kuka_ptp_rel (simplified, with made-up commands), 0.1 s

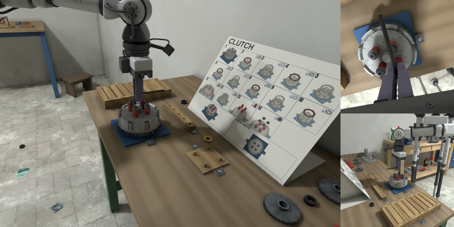R joints -28 104 91 109 -103 -84 -33, 658 -215 127, 0 0 -100, -74 -67 0, 4. Torso joints 612. Base. Camera 171 -459 392, 83 25 -51, 31 -95 5

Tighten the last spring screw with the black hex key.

GRIP(0.0)
